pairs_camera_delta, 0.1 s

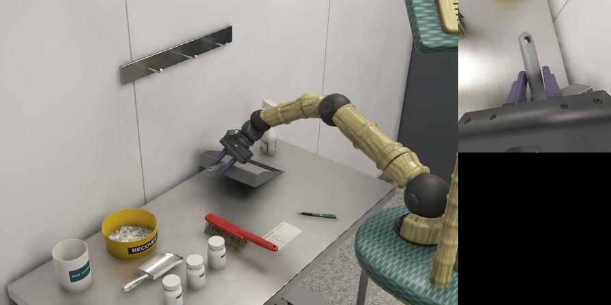R -38 55 2015, -66 72 21, -66 -69 31, 29. Camera 1181, -1 -86 -51

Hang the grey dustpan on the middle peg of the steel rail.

position x=+12 y=-39 z=-22 rotation rx=-5.2 ry=-1.6 rz=+3.9 grip=-28
